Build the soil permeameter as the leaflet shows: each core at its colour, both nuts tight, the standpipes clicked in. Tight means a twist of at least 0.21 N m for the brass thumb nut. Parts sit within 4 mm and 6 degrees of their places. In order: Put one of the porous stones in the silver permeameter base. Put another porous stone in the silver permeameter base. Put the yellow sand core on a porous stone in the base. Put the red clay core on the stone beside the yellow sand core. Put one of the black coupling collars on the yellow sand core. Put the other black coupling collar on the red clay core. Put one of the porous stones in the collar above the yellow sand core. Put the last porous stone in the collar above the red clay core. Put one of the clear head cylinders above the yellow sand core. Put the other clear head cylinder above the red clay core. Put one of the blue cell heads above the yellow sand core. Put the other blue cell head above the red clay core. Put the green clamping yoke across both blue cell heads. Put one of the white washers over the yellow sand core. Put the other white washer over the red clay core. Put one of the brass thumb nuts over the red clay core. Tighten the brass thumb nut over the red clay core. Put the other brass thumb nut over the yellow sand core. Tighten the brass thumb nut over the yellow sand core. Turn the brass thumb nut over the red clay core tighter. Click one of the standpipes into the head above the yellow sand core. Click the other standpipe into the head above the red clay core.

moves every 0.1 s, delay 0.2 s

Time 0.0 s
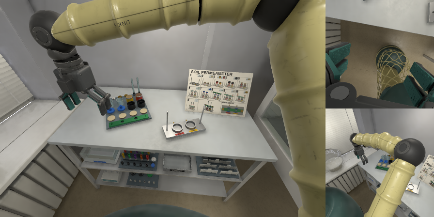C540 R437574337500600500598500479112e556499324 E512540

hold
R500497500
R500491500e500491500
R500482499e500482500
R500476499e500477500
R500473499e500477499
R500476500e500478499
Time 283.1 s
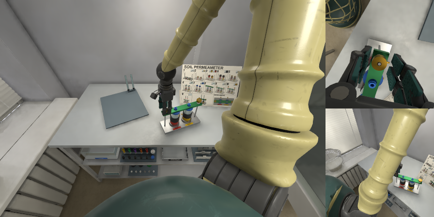C545 R504631378500600500466500594045e554470340 E461545

R500500500500500500472
R500500500500504500500
R500500500500522500500
R499500500500542500500
R499500500500551499500
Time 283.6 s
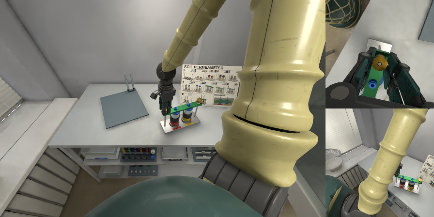C545 R504631377500600500468500595027e553470340 E461545

R499500501500550499500
R500500501500538499500
R500499501500525499500
R500499501500519499500
R500499501500517500500
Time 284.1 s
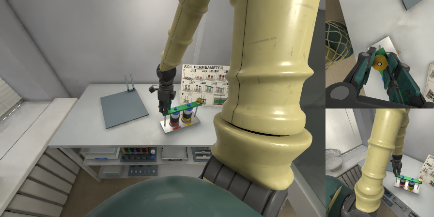C545 R505631378499600500541500591027e536465334 E461545

R500499501500517500500
R500499501500517500500
R499499501500517500500
R500499501500518500500
R500499501500518500500
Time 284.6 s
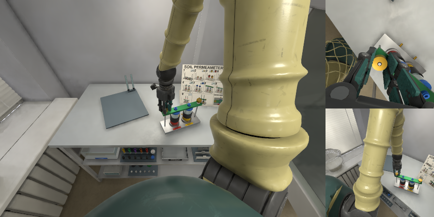C545 R505631378500600500573500568027e530465332 E461545

R500499501500517499500
R500499501500517499500
R500499501500518500500
R500499501500518500500
R500499501500517500500
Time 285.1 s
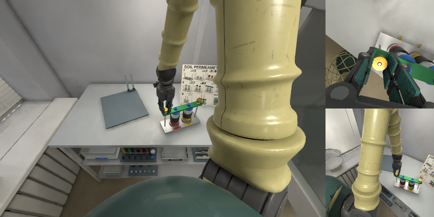C545 R505631377500600500591500541027e523464330 E461545

R500499501500517500500
R500499501500517500500
R500499502500518500500
R500499502500520500500
R500499502500532499500
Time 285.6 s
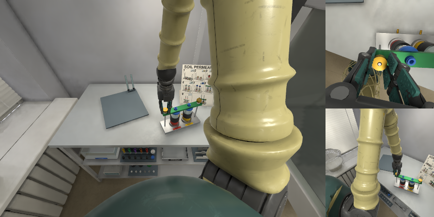C545 R505631378500600500599500513027e518464328 E461545

R500499502500543499500
R500499502501537499500
R500499502501525499500
R500499502500519499500
R500499502500518499500
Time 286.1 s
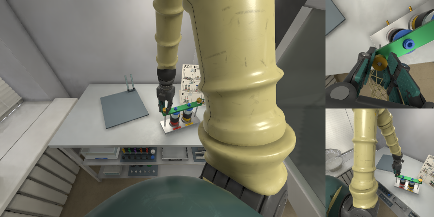C545 R505631378500600500588500453027e508465325 E461545

R500499502500518499500
R500499502500518499500
R500499502500518499500
R501499502501518500500
R501499502501517500500
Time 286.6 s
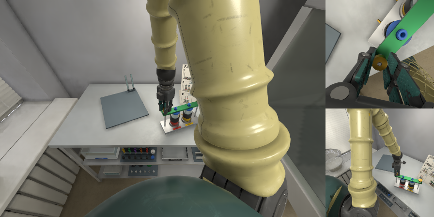C545 R505631377500600499567499426027e500467323 E461545

R501499502500517499500
R500500500500494500500
hold
hold
hold
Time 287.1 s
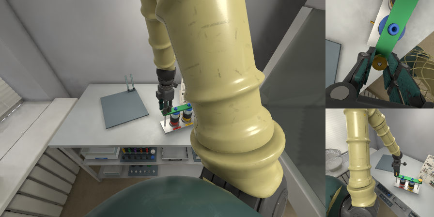C545 R505631377500600499552499414028e497467322 E461545

hold
R500500500500521499500
R500500500500540499500
R500500501501531499500
hold
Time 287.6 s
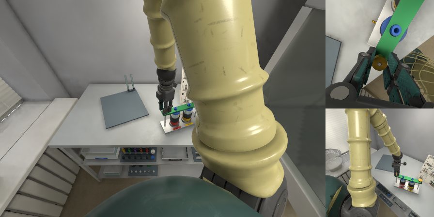C545 R504631377499600499546500411028e495468321 E461545

R501500501500502500500
R501500501500501500500
hold
hold
R501500501500504500500
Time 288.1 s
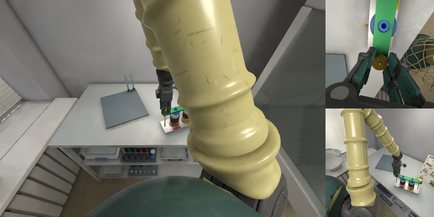C545 R504631377500600500520500402027e488470319 E461545

R501500501500507500500
R501500501500506499500
hold
hold
R501500501501504500500
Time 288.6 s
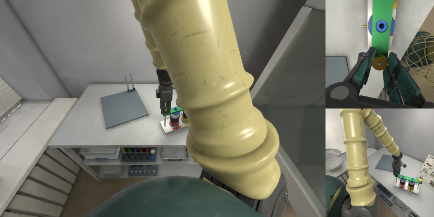C545 R505631377500600499513499401027e487470319 E461545

R501500501501507500500
R501500501500506500500
hold
hold
R500500500500500500500
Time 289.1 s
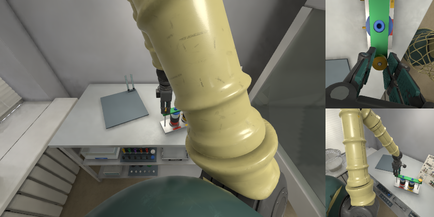C545 R505631377500600500507500400027e486471318 E461545

hold
hold
hold
R500500500500500500514
hold
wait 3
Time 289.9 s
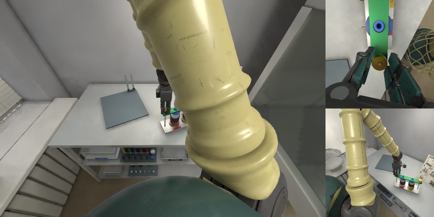C545 R505631377500600500507500400039e485471318 E461545

hold
R500493500500501500500
R499485502
R494478509
R487476518500498500500
R479479530500495500500
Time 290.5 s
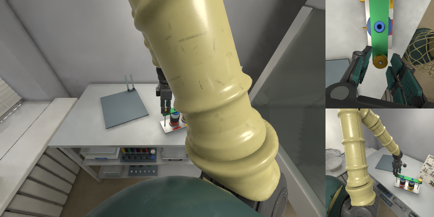C545 R504628378500600500506500400041e484470315 E461545

R474485539500492500489
R471490543500491500500
R470493545500490500500
R470495544501490500500
R470497544501491500500
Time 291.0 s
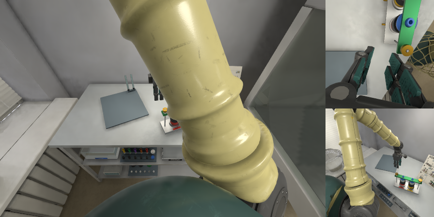C545 R493618395500600499516499401031e478473314 E461545

R470499544501491500500
R470500544501490501500
R471501544501490501500e494521526
R471501544501491501500
R470502544501491500500
